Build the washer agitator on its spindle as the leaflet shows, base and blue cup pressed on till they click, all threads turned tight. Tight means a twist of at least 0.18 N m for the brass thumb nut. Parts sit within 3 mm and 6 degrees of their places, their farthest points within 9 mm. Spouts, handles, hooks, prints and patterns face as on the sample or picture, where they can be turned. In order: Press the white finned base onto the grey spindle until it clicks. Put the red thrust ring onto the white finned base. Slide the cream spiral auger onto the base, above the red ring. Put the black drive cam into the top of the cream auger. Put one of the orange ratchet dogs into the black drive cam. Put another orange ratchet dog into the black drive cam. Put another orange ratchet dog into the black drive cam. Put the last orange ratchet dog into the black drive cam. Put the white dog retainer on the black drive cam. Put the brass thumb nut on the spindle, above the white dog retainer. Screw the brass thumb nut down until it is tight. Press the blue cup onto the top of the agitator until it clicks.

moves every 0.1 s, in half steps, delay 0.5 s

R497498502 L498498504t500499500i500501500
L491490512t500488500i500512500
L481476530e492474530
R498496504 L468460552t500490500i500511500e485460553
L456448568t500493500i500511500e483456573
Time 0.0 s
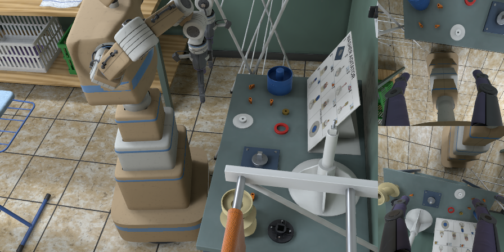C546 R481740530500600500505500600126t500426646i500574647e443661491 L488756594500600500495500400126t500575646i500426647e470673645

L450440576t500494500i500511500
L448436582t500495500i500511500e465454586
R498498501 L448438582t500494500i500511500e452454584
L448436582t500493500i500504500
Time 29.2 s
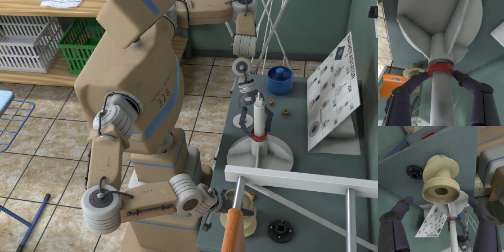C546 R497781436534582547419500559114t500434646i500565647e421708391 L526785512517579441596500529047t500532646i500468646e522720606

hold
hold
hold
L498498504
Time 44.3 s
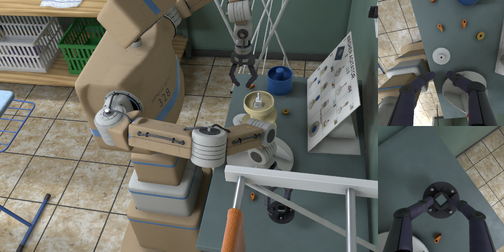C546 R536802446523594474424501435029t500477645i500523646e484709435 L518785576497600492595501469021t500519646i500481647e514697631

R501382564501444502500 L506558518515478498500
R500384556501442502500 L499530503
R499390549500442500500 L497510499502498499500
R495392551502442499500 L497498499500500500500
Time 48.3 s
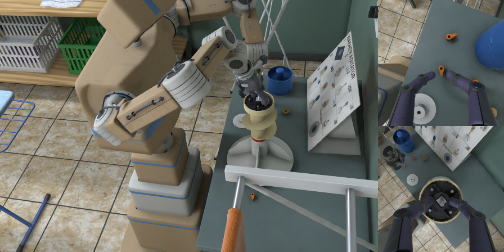C546 R526744511528594520558500419029t500477645i500523646e475670451 L526817594495595530599500517021t500519646i500481647e522715611

R497498499t500494500i500505500 L497520499
Rt500494500i500505500 L497514499t500495500i500505500
Ri500503500 L497508499
Rt500499500 L498504501t500495500i500505500
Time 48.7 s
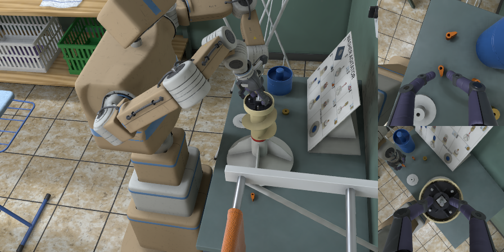C546 R526744511528594520558500419032t500476646i500525646e475670451 L526820594495595530599500515021t500519646i500481647e522716611

Lt500495500i500505500
L497498499t500495500i500505500
Lt500495500i500505500
Lt500499499i500501499
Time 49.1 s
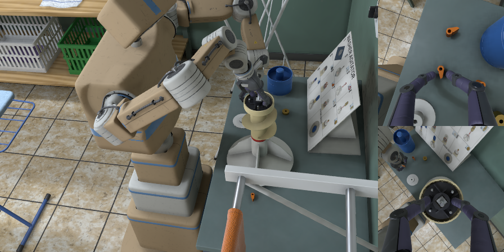C546 R526744511528594521558500419044t500470646i500530646e475670451 L526824594495595530599500515017t500517646i500483647e522719609

Lt500496498i500506497
Lt500493497i500511495
R495494499 L497494499
R489474493 L497478499502504499500
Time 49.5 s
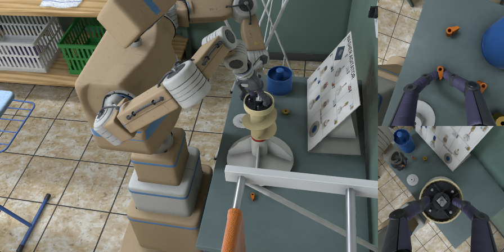C546 R526744511528594521558500419044t500469646i500530646e475670451 L526825594495595530599500515006t500511646i500488647e522720609

R482452485500504500500t500505500i500495500 L498456497502508499500
R477444465499522503500t500501500i500498500 L499432487500524500500t500493497i500511496
R473452442498540504500t500504499i500493499 L499416475500540500500
R477482414497552506500t500504500i500496500 L500408461500550500500e499428475
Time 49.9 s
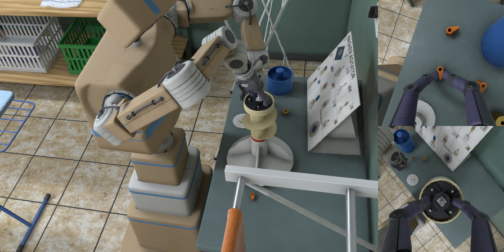C546 R526744511528594521558500419044t500469646i500530646e475670451 L526825594495595530599500515004t500510646i500489646e522720609

R485514395497558506500i500496500e477490460 L498408450500554500500e494414455
R495544394498564508500t500503501i500496501e489504465 L499410443503554501500e489414451
R505564406500564507500t500504501e509524476 L495414440503554501500e482416450
R516584428500566507500t500504500i500496500 L492416440501554502500e474418452
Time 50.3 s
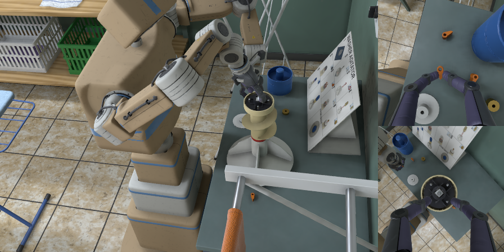C546 R522735506529594517550500413039t500472646i500528646e471666449 L526815593499595531600500503004t500510646i500489646e522714610

R522592447500566507500t500504499i500495499 L489420439501554502500e472424461
R530600464500566507500t500501500i500499500 L489422439500554500500e471436471
R534604475501564506500t500504499i500495499 L490422436500554500500e470444476
R536608483501564506500t500499500i500499500 L488424437501554502500e469446483
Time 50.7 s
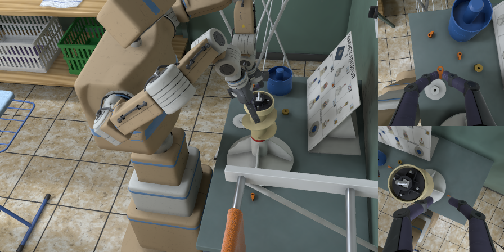C546 R521740485529596504509501400030t500476646i500523647e467664441 L527796582511595529594499465004t500510646i500490646e521698603

R539610487503566505500t500499500i500501500 L487422435501554502500
R533612490505566504500t500499501i500502501 L487424435498554501500
R525612492508566505500 L488424433498554501500
R509604492513564506500 L489424434500554500500
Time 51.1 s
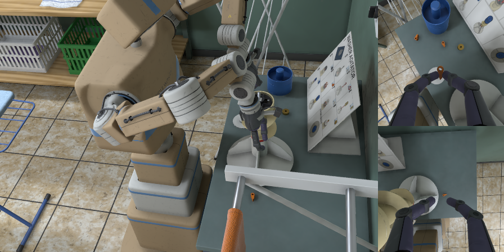C546 R526760474522597491463500407022t500480646i500519646e475674441 L526780569522595523573499432004t500510646i500490646e515682595

R490600492518562508500 L490422432500554500500
R455584491527556510500 L492426431500554500500
R426570493536552509500 L494426427500554500500
R415562494544548507500 L497426420500556500500e467472480
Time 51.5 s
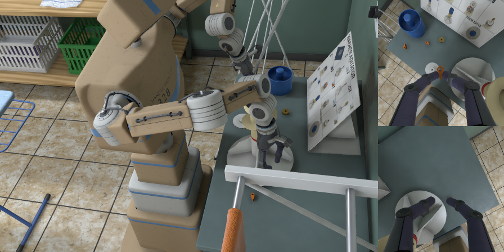C546 R533784471511598486425499434022t500480646i500519647e486691449 L524764555528595513542500409004t500510646i500490646e508670591

R423558495544544504500 L501430416500556500500e468478473
R448550498539536503500 L506448424500554500500
R474540499529526502500 L509470437500552500500
R492522502516514500500 L507492461497542499500
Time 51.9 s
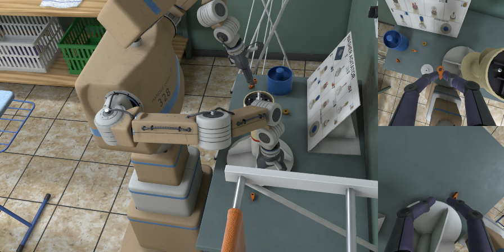C546 R529803470500600499404499472022t500481646i500519647e488708447 L523749541531595502504500400004t500510646i500490646e501663590

L503508485497530499500
R498496504 L500510500497518499500
hold
hold
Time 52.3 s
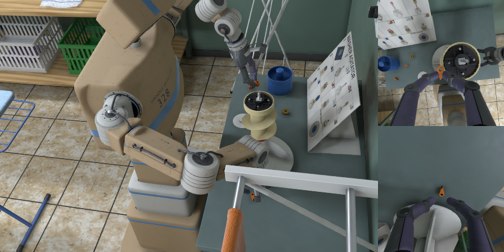C546 R516815469500596527400500501022t500481646i500519647e478721424 L523737524529595490465501406004t500510646i500490646e495658585

hold
hold
hold
R500496504 L500498507
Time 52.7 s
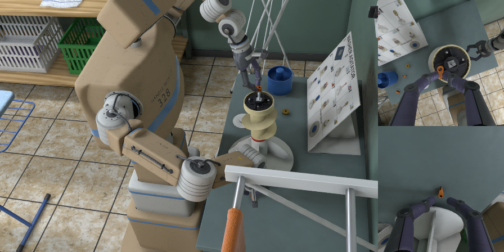C546 R515817469501595531400500505022t500481646i500519647e475724420 L525738520527595484448500415004t500510646i500490646e496659584

hold
hold
hold
hold
L498498504502500499500
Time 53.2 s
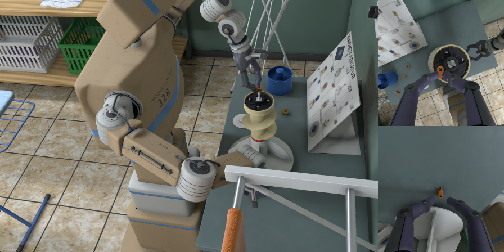C546 R515817469501595531400500505022t500481646i500519647e474724420 L524738519527595484448500415004t500510646i500490646e496659584

L498500504
L498504504
L498508504
L498510504
L499508503
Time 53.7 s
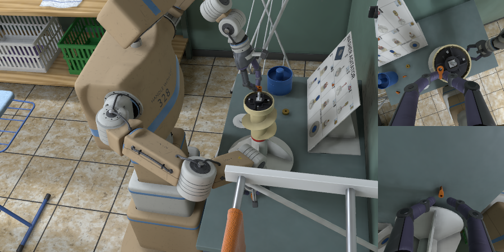C546 R515817469501595531400500505022t500481646i500519647e475724420 L525738520527595484448500415004t500510646i500490646e496659585

L499508503
L498508504
hold
L497500502
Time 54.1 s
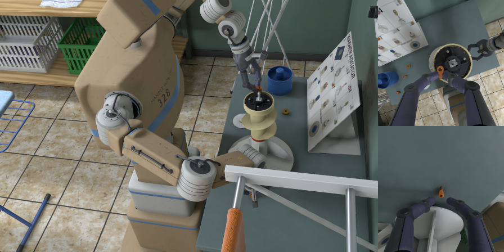C546 R515817469501595531400500505022t500481646i500519647e475724420 L525739520527595485448501415004t500510646i500490646e497660584

hold
hold
R498506504 L499500503
R498514504500498500500 L499502503t500495498i500508497
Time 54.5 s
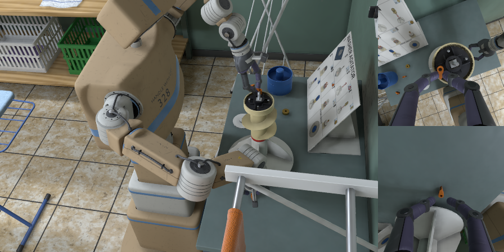C546 R515817469501595531400500505022t500481646i500519647e475724420 L525742520527595485448501415004t500510646i500490646e498660584

R497522502 Lt500498499i500503499
R497524502 L498498504t500501500i500499500
R498520501 Lt500503500i500497500
R498514501t500506500i500494500 Lt500504500i500496500
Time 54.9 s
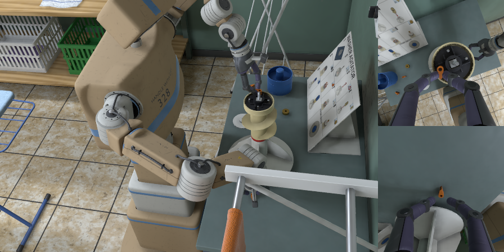C546 R515817469501595531400500505022t500481646i500519647e475724420 L525742520527595485448501415004t500510646i500490646e498661584

R498508501
R499504503t500506500i500494500 Lt500502500
Rt500506500i500494500 Lt500501500
Rt500506500i500494500
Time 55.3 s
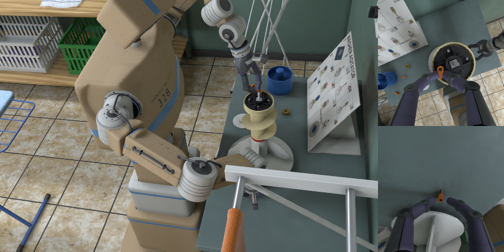C546 R515822469501595531400500504022t500481646i500519647e475727422 L525743520527595485448501415006t500511646i500489647e498661584

Rt500506500i500494500
Rt500503499i500495498
Rt500505497i500490495
Rt500507496i500488494
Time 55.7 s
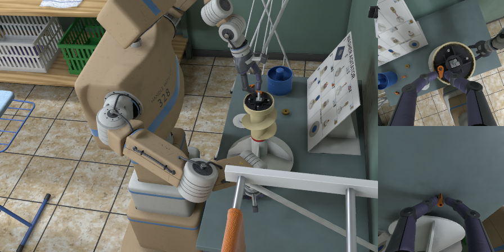C546 R515825469501595531400500504011t500486646i500514647e475729422 L525742520527595485448501415013t500515646i500485647e498661584

R497494502t500509496i500487494 L498494501
R497474502 L497470502
R496448505500502500500 L498448504499496498500
R482416513500506500500i500487495 L498448513499474498500
R467392522500510500500t500509496e484438470 L498464524500450500500
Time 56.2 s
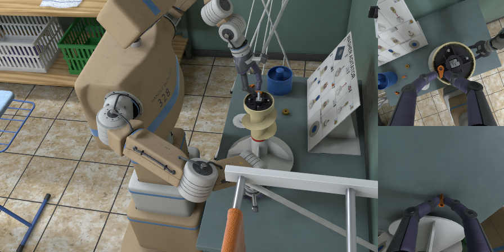C546 R515825469501595531400500504004t500490647i500511647e475729422 L525742520527595485448501415014t500515646i500485647e498661584

R456378531500512500500e483436471 L499492538500436500500
R453376539501514502500e489438481 L502518550500432500500t500504500i500496500
R459374545499514503500e495434496 L504540562500430500500e503506494
R468372549499514503500e503428510 L503548568500430500500e508506498
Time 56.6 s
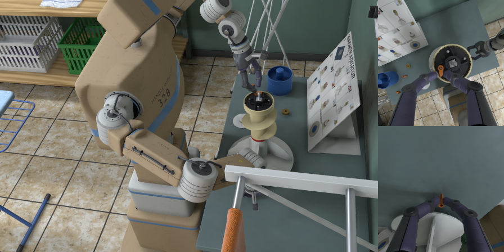C546 R515820470501595531400500504003t500491646i500510647e475726421 L525737520528595485449501414014t500515646i500485647e496659585

R477368551499516503500 L502552571500430500500e512508497
R484372551501516502500 L503552568500430500500e517514497
R493370555501518502500e504404539 L504550565500428500500e523520496
R499370557501518502500e501400548 L503550563500428500500e531530501
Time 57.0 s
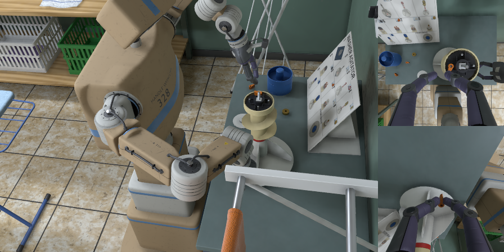C546 R507796475505595531401501513003t500491646i500510647e471714415 L525735527532595497488501401015t500516646i500484647e494658583

R508374560499518503500e496400560 L504550562500432500500e527528503
R520382565499518503500e497410569 L504548562500432500500e524524505
R542400571500518500500e508430584 L503546561500430500500e528526509
R560424574500516500500e514446594 L503546561500428500500
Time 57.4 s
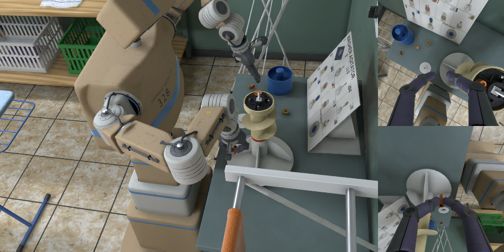C546 R503771485508595530403501524003t500491646i500510647e471698417 L526746541529595512537500407022t500519646i500481647e496659583

R557468561500516500500e515470581 L504546558500430500500
R546502543502514499500e516492555 L504546558500430500500
R524512521501510497500 L504544558500430500500
L504544558500432500500
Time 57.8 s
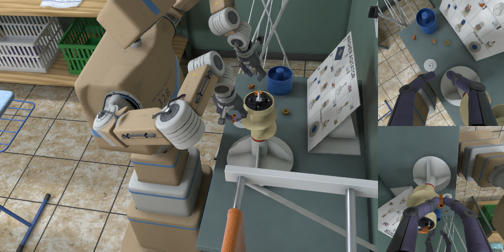C546 R505745496511595528407500537003t500491646i500510647e470677429 L527757554520595524577500436022t500519646i500481647e501664584

L501544557500432500500
L502546559500430500500
L503546561501430497500
L504548562501430497500
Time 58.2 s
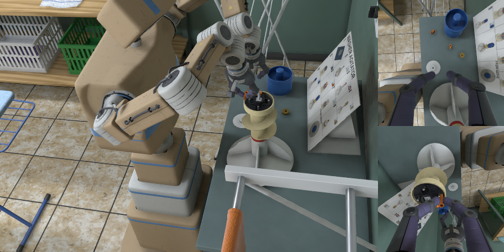C546 R516737509514595527412500547003t500491646i500510647e473670446 L528767567505595531598501482022t500519646i500481647e509671589

L505548564500432500500
L505550564500430500500
L504550565500432500500
L502552571500430500500
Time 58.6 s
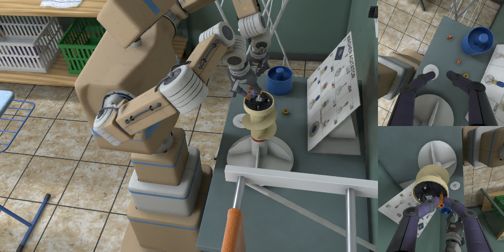C546 R517737510515595526413501549003t500491646i500510647e474670447 L528777579489595529595501532022t500519646i500481647e515681600

L503554572499430498500
L503558572501432497500
L502562571502432499500
L502562566502430499500e481560558
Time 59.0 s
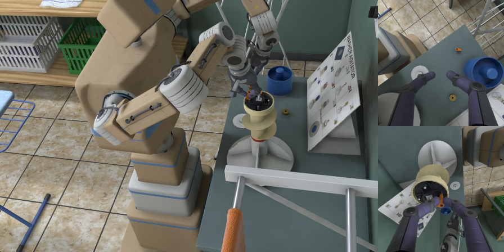C546 R517737510516595527413501549003t500491646i500510647e474670447 L529788592477595521568501574022t500519646i500481647e518691614

L501558553500432500500e478562550
L500554539500436500500e475560540
R496498498 L498544524501446497500
L497532511501460497500
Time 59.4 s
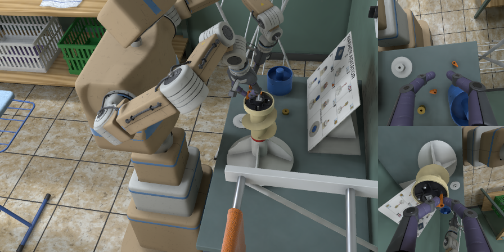C546 R517737510515595526413501549003t500491646i500510647e474670446 L530800607470595506523501597022t500519646i500481647e516701629

L498514501501478497500
L497502499500492500500
hold
hold
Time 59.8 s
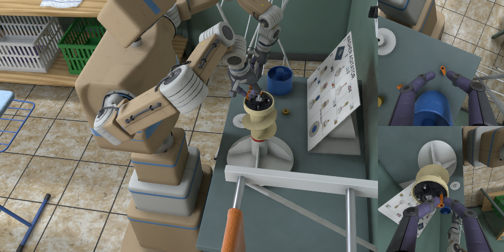C546 R517738510515595526413501549003t500491646i500510647e473670446 L531813618469595491475500597022t500519646i500481647e511714640

hold
hold
R496498498 L498496497
R495498496 L498494492
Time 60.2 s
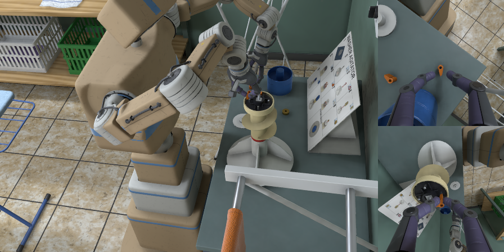C546 R517737510515595526413501549003t500491646i500510647e473670446 L531818620472595486456500590022t500519646i500481647e509717644

hold
hold
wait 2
R496502498501500502500
R497508495
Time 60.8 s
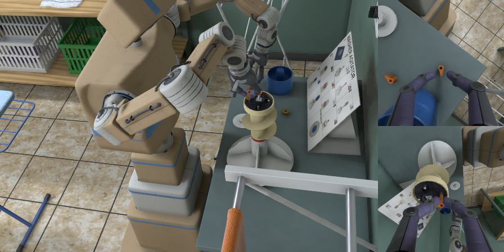C546 R517738510515595526413501549003t500491646i500510647e473670446 L531817619472595486456500590022t500519646i500481647e509717643

R497510495
R496508498
R497508499
R497508499
R496508498
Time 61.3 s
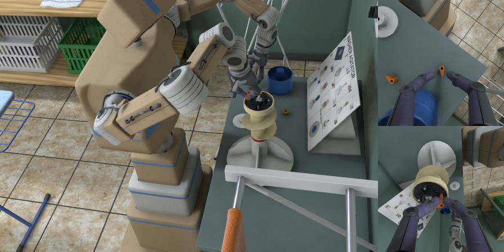C546 R517738509515595527413500549003t500491646i500510647e473670446 L531817619472595486457500590022t500519646i500481647e509717643

R496508498
hold
hold
hold
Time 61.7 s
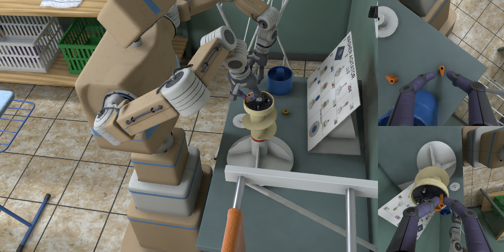C546 R517741509515595527413500549003t500491646i500510647e474672445 L531817619472595486457500590022t500519646i500481647e509717643

R496502498 L496506500
R496504498t500506498i500489496 L497514502502502499500
Rt500502499i500496499 L498522501
Rt500499500i500501500 L497522499
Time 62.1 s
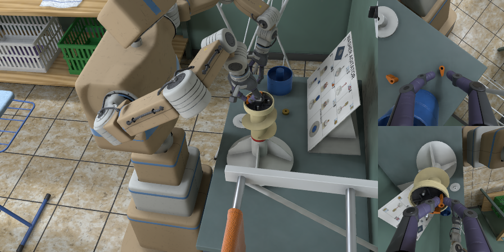C546 R517742509515595527413500549003t500491646i500510647e475673445 L531817619472595486457500590022t500519646i500481647e509717643

Rt500497500i500503500 L496520498
Rt500495500i500505500 L497514499t500495500i500506500
Rt500495499i500505499 L497508499
Ri500502499 L497504499t500495500i500506500
Rt500499500 Lt500495500i500506500
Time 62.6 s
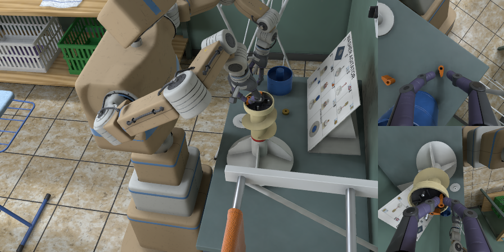C546 R517743509515595527413500549004t500490646i500511647e475673445 L531821619472595487457500590022t500519646i500481647e509719642

Lt500495500i500506500
Lt500495500i500506500
Lt500498499i500503498
Lt500495497i500508496
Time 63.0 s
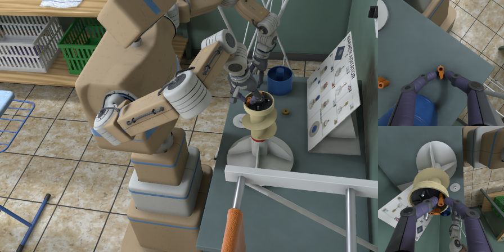C546 R517743509515595527413500549013t500485646i500515647e475673445 L531824619472595487457500590014t500516646i500484647e510722641

Lt500493496i500511494
R497494499 L497494499
R497478499 L496474498500498500500i500511495
R495458496500498500500 L500450493500496500500t500493497
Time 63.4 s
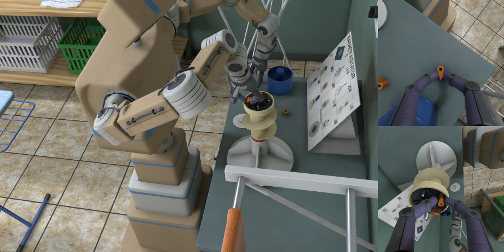C546 R517743509515595527413500549014t500485646i500515647e475673445 L531825619472595487457500590005t500511647i500489648e510722641

R484446481497494502500 L513424478500486500500
R474450464493490504500 L528410458500476500500
R461478442491488505500 L541404436500466500500
R451510429491488505500 L547408426500458500500
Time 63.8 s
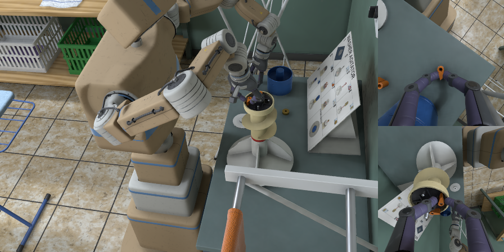C546 R517742509515595527413500549014t500485646i500515647e475673445 L531824619472595487457500590004t500511646i500490646e510722641

R446526420489490504500e470496446 L549406422500450500500e518458468
R444526421487494505500e463486457 L542408426500448500500e515452470
R443520422483498507500e465486467 L543408428498446501500e513448467
R443516422480504509500e466484478 L544412430498446501500e513454462
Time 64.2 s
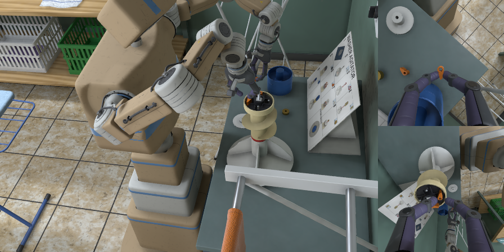C546 R514733505512596525410500545014t500485646i500515647e471668444 L535809613475595483446500584004t500510646i500490646e509715643

R444514424478508510500e466480485 L552412430500450500500e518456448
R444514429480512509500e469484486 L554416431500458500500e518456436
R452514442486512508500e474488487 L546432440500468500500e515464438
R463512457490510506500e476490491 L535450456500476500500
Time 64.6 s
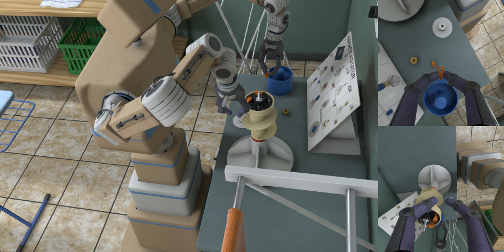C546 R503738488507598517408500539014t500485646i500515647e464666433 L546790598482595476420500560004t500510646i500490646e512706638

R479506475495506503500e487492498 L518470475499486498500
L503490494
hold
hold
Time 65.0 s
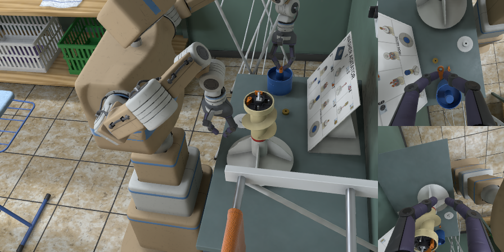C546 R492742472502600503411500545014t500485646i500515647e456663428 L557773584490595471405500531004t500510646i500490646e515696629

hold
hold
L496498500
hold
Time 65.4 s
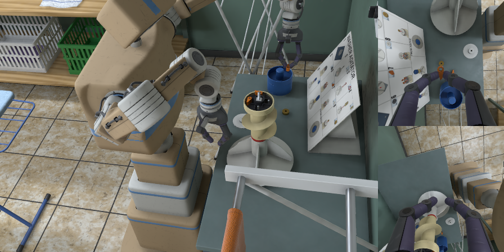C546 R489743468500600500412500548014t500485646i500515647e452661426 L561768579493595470403500523004t500510646i500490646e516693623

hold
L496498500
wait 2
B500498496
B499492483
B497483465
B495475449
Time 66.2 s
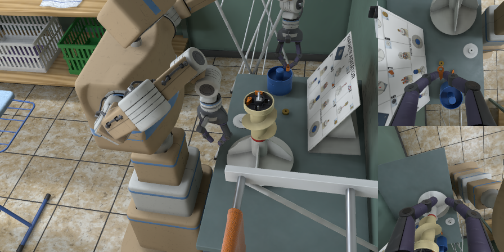C546 R489743468500600500412500548014t500485646i500515647e453661426 L561768579493595470403500523004t500510646i500490646e516693624

B494470438
B494468435
B495470438
B496475449
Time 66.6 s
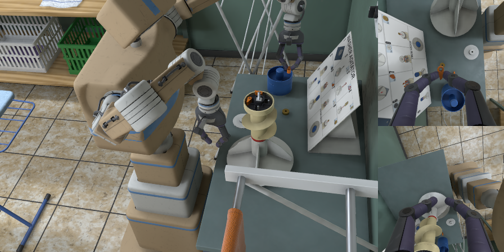C546 R486743465500600500414500551014t500485646i500515647e450661425 L562769574492595470403500526004t500510646i500490646e517693621

B497482463
B499492483
hold
hold
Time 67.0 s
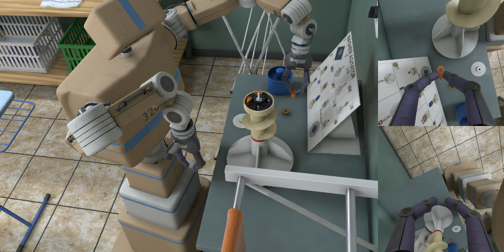C546 R467743443500600500424500565014t500485646i500515647e426661412 L561768537487595472409500542004t500510646i500490646e525693594

hold
hold
L491480496
L487464498e492474495
